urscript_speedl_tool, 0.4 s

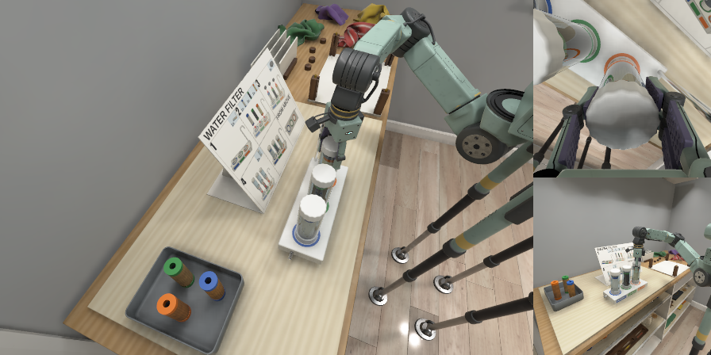R 163 525 455, 0 100 0, -24 0 97, 57. Base. Camera 685, -2 81 59, 100 2 0

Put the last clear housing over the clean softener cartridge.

speedl(in_tool([0.003, -0.008, 0.001, 0.02, 0.00, 2.08]), a=5)
rq_move(153)
set_base([0.000, 0.000, 0.000])
